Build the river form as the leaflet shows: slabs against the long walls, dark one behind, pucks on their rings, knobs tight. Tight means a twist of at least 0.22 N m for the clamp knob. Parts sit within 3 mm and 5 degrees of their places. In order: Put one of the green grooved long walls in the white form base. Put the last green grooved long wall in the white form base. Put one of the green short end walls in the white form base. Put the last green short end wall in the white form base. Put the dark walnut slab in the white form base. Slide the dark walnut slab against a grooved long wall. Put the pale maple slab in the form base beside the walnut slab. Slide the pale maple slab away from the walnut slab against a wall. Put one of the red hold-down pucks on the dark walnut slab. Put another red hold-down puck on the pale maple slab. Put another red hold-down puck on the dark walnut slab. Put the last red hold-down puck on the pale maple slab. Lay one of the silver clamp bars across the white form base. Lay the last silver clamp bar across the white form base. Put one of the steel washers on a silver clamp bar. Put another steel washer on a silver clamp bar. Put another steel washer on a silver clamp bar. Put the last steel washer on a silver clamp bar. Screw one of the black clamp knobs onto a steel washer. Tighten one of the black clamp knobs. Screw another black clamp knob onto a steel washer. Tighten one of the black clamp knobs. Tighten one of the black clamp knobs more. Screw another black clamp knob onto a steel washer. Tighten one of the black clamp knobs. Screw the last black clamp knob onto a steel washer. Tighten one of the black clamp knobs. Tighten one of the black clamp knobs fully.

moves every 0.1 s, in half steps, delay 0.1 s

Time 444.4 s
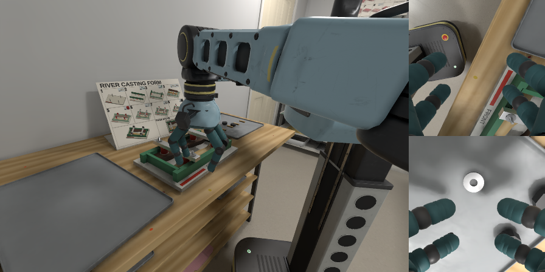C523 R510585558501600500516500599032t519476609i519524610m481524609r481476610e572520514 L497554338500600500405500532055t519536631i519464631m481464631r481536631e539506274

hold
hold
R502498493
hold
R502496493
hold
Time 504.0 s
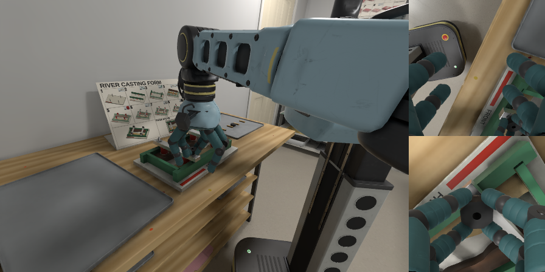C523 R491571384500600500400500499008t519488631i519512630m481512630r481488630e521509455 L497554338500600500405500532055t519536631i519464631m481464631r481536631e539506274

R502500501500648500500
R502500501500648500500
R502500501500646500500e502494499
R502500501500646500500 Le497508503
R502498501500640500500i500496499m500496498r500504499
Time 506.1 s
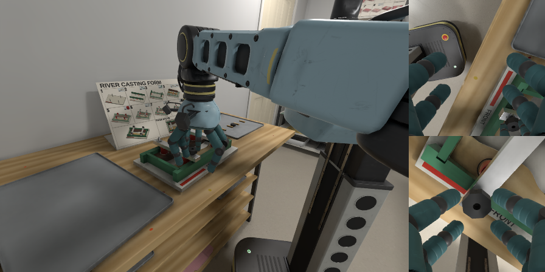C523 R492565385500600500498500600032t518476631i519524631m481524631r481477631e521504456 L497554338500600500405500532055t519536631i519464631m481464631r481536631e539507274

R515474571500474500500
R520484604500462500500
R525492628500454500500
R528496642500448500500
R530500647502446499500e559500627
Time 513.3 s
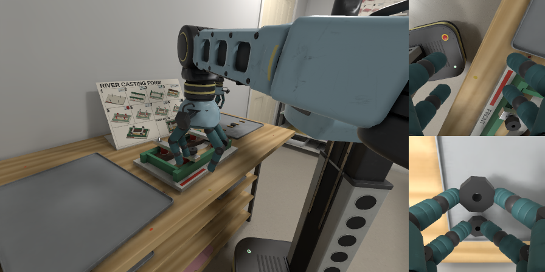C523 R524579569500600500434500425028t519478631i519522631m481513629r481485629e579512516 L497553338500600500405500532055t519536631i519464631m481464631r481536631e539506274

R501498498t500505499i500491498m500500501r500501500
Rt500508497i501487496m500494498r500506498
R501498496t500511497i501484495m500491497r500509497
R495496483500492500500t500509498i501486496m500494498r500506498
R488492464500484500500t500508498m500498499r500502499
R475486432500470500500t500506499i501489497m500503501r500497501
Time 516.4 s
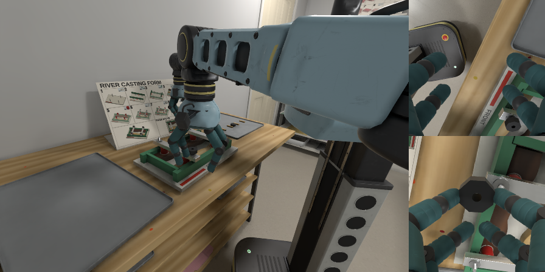C523 R473561441501600500595499468027t519479631i519521631m481509628r481490628e532507485 L497554338500600500405500532055t519536631i519464631m481464631r481536631e539506274

R448498363499440502500t500505499i501491498m500503501r500497501
R449500365499440502500t500504499i501493498m500505501r500495501
R453502372499444502500i501494498
R456506385499450502500i501493498m500503501r500497501
R469516415499462502500t500506499i501490498m500499500r500501500
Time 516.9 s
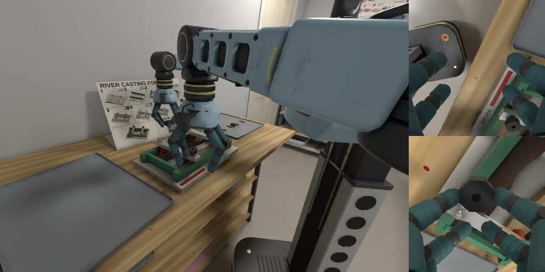C523 R462562414501600501600498508028t519478631i519522631m481513629r481486629e521508459 L497554338500600500405500532055t519536631i519464631m481464631r481536631e539506274

R481524447499476504500t500508498i501487497m500495499r500505499
R492522477i501487496m500495498
Rt500507498i502489496m500498499r500502499
R501506502t500505499i502492498m500502501r500498501
Rt500504499i501494498m500505502r500495501
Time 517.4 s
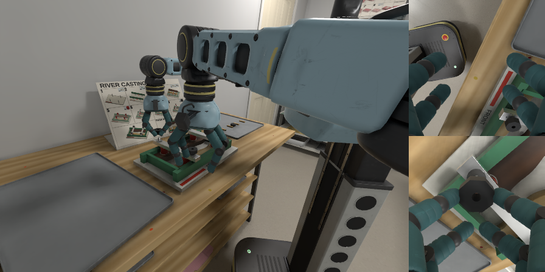C523 R459565405500600500598500522027t519478631i519521631m481510628r481489628e521510451 L497554338500600500405500532055t519536631i519464631m481464631r481536631e539506274

Rt500503499i501495499m500505502r500495502
Ri501496499m500505501r500495501
Ri501495499r500497501
Rt500505499i501493498m500499500r500501500
R504498507t500507498i501489497m500495498r500505498
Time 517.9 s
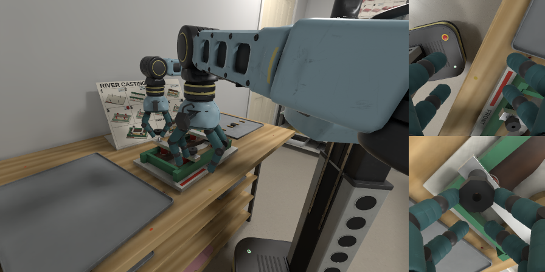C523 R459565405500600500598500521028t519478631i519522631m481516630r481483630e521510451 L497554338500600500405500532055t519536631i519464631m481464631r481536631e539506274

R504500507t500508498i501487496m500493498r500507498
R504500507t500507498i501488496m500496498r500504498
Rt500506499i501489497m500499500r500501500
R503498503t500505499i501491498m500502501r500498501
Rt500504499i501493498m500503501r500497501
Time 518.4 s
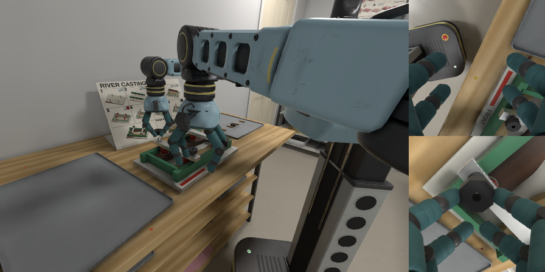C523 R459566405500600500598500521027t519478631i519522631m481511629r481488629e521510452 L497554338500600500405500532055t519536631i519464631m481464631r481536631e539506274

Rt500504499i501494498m500504501r500496501
Rt500503499i501495498m500505501r500495501
R502504501i501495499m500503501e498496494
R502512501t500505499i501492498m500499500r500501500
R503516503t500508498i501488497m500494499r500506499
R505518503t500509497i501486495m500492497r500508497
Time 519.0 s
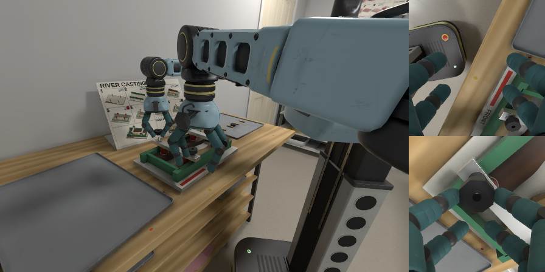C523 R459566405500600500598500521027t519478631i519522631m481514630r481484630e521510451 L497554338500600500405500532055t519536631i519464631m481464631r481536631e539506274

R503514503t500508498i501487496m500495498r500505498
R502512501t500506498i501490497m500501500r500500499
Rt500504499i501492498m500504502r500496502
Ri501493498m500505502r500495502
Rt500504499i501493498
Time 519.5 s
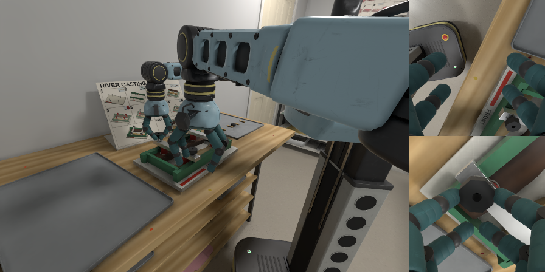C523 R459569405500600500598500521027t519478631i519522631m481511629r481488629e521511451 L497554338500600500405500532055t519536631i519464631m481464631r481536631e539506274

Ri501493498
Ri501492498
Rt500506499i501491498m500499500r500501500
R505500503i501490497m500498499r500502499
R505502503i501490497
R505506503t500505499i502491498m500499500r500501500
R503508503t500504499i502493498m500502501r500498501
Rt500503499i501494498m500503501r500497501
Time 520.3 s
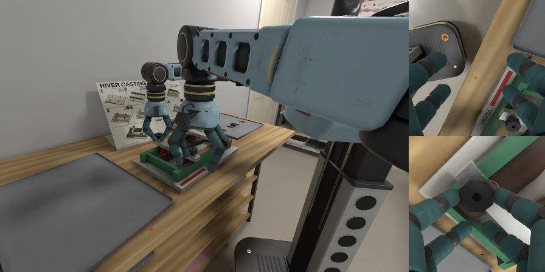C523 R459570406500600500598500521027t519478632i519522631m481512629r481486629e521512452 L497554338500600500405500532055t519536631i519464631m481464631r481536631e539506274

R502504501i501495499m500503501r500497501
R501502502500520500500t500503499i501496499m500503501r500497501
R492502502500560500500t500505499i501493499m500499500r500501500
R486502504499600498500t500507499i501491498m500497499r500503499
R481502507500628500500t500508498i501490497m500495498r500505498
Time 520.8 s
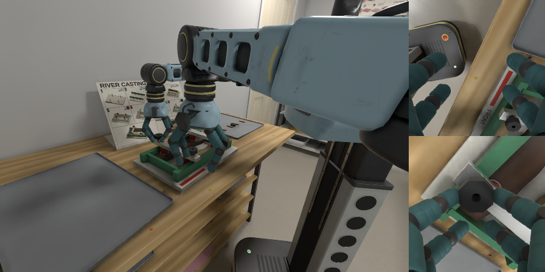C523 R458571405500600500600500498027t518478631i519521631m481514630r481485630e521512449 L497554338500600500405500532055t519536631i519464631m481464631r481536631e539506274

R482502511500640500500t500506498i501491497m500497499r500503499e498498469
R483502515500644500500t500505499i501493498m500501500r500499500
R484500519500644500500t500504499i501494499m500503501r500497501
R487500522500644500500i501494499
R492500525500644500500t500505499i501493498m500501500r500499500
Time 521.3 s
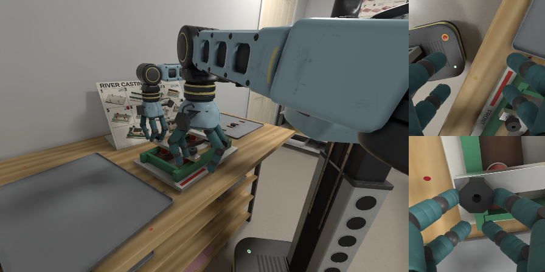C523 R454571408501600500556500417027t518478631i519522631m481514630r481485630e521512445 L497554338500600500405500532055t519536631i519464631m481464631r481536631e539506274

R497502526501644502500i501492498m500499500r500501500
R501502527501644502500i501491497e499500519
R507500525501644502500i501491498e499498527
R511500526500644500500i501492498e500498531
R515500523500644500500i501492498m500501500r500499500e501500533
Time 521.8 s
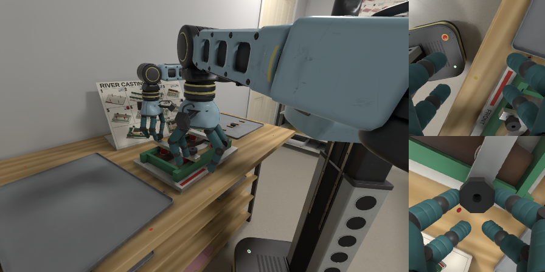C523 R453571412500600501471500404027t518479631i519522631m481513630r481486629e521512448 L497554338500600500405500532055t519536631i519464631m481464631r481536631e539506274

R518500522500644500500t501504499i501493498e501500535
R522500519500642500500t501503499i501494498m500502500r500498500e504500538
R525500514500642500500i501494498e503500534
R527502509500642500500t500505499i501492498m500499500r500501500e505502532
R526500505500644500500t500507498i501488497m500496499r500504499e505502528
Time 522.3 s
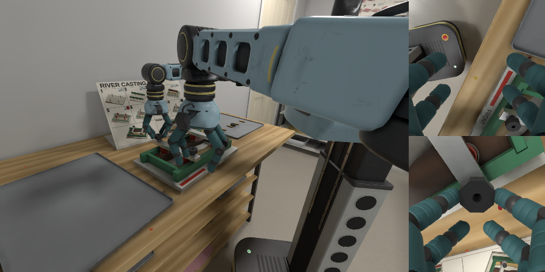C523 R457571415500600501402500480027t519478631i519522631m481514630r481485630e521512457 L497554338500600500405500532055t519536631i519464631m481464631r481536631e539506274

R527500501500644500500t500509497i501485495m500492497r500508497e504498524
R526500495500644500500t500508498i501486496m500494498r500506498e502498514
R525500491500644500500t500507498i501488496m500498499r500502499e500498508
R522500488500644500500t500506499i501489497m500502501r500498501
R519500485500644500500t500505499i501491498m500504502r500496502
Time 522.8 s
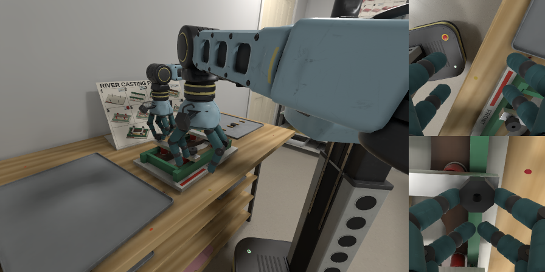C523 R461571414500600501429499570027t519479631i519522631m481509628r481490628e522511461 L497554338500600500405500532055t519536631i519464631m481464631r481536631e539506274

R514500482498644501500t500504499i501492498m500505501r500495501
R509500479498644501500t500504499i501493498m500504501r500496501e495502483
R505502480500642500500i501494499m500503501r500497501e496498478
R501500479500642500500t500506499i501492498m500499500r500501500
R499502482500624500500t500503499i501495499m500499500r500501500
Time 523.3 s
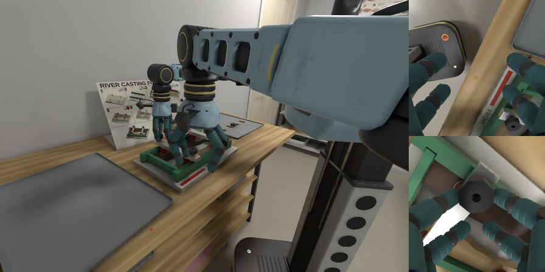C523 R463571409500600500519500598027t518478631i519521631m481513629r481485629e521511459 L497554338500600500405500532055t519536631i519464631m481464631r481536631e539506274

R499500488500584500500t500501500i500499500
Rt500498500i500502500m500502500r500498500
Rt500496500i500504500m500505500r500495500
Rt500492500i500508500m500513501r500489501
Rm500513501r500489501
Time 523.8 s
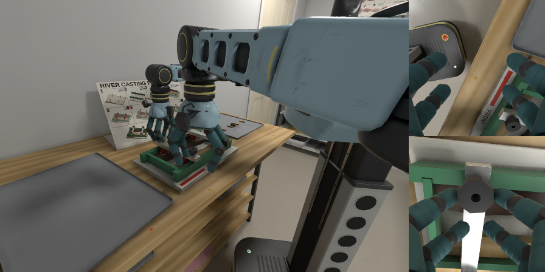C523 R462571408500600501553499585036t518473631i519525631m481518630r481482630e521512457 L497554338500600500405500532055t519536631i519464631m481464631r481536631e539506274

Rt500497500i500504500m500510501r500491501
Ri500501500m500506501r500494501
Rt500501500r500496501
hold
hold
R501500510500456500500m500501500
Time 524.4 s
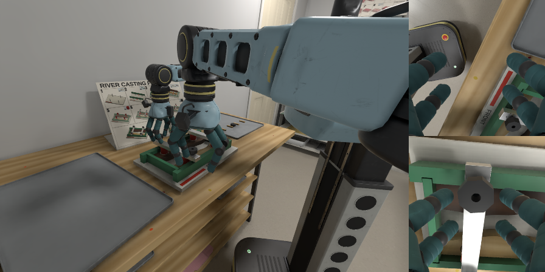C523 R462571408500600501553500585042t518471631i519529631m481528631r481472631e521512457 L497554338500600500405500532055t519536631i519464631m481464631r481536631e539506274

R501500518500412500500
R496498522498376501500e500502506
R494498522498362501500e499498504
R490498517498356501500e499498496
R489498511500356500500e499496488
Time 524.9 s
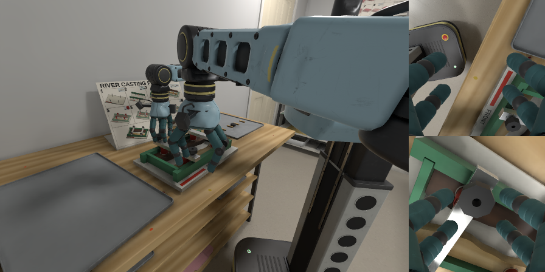C523 R461571411500600500491500600042t518471631i519529631m481529631r481471631e521512458 L497554338500600500405500532055t519536631i519464631m481464631r481536631e539506274

R487498506500354500500
R488498501501356502500
R489498497499354502500
R494498493498354501500t500506500i500495500m500495500r500505500
R499500496500354500500e500500485
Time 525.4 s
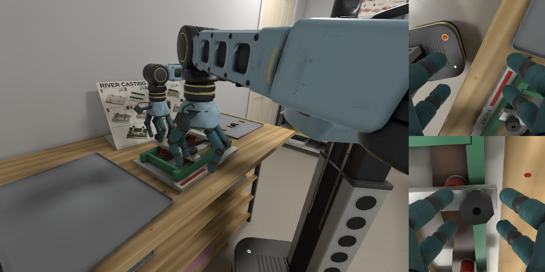C523 R458571411500600500412500547042t518471631i519529631m481529631r481472631e521512455 L497554338500600500405500532055t519536631i519464631m481464631r481536631e539506274

R501500498500356500500t500505500i500495500m500495500r500505500
R502498501500356500500t500504499i500495499m500495499r500505499
R502498501500356500500t500509497i500487496m500487496r500513496
R502498501500356500500t500501500i500499500m500499500r500501500
R502500501498354501500t500498501r500497501e498498494
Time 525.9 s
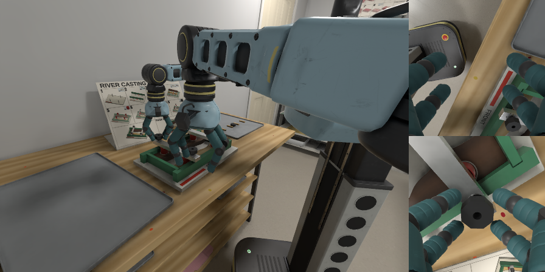C523 R458571410500600500408500461024t518480630i519520630m481520630r481480630e521512454 L497554338500600500405500532055t519536631i519464631m481464631r481536631e539506274

R502500501498354501500
R503498503498354501500m500503501
R503498503500356500500t500499500
R502498501501356502500
R502498501501356502500e498498494
